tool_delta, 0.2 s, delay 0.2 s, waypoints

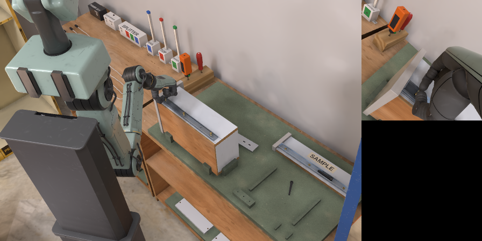R -222 1240 1343, 5 100 -2, 70 -2 71, 0, tips 23 44 129, 25 66 130, 8 53 79, -13 51 70. Base. Camera 2252, -9 71 69, 99 13 0

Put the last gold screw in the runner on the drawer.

R500500502500500509501t500503499i500497498m500500500r500500500 B500500500
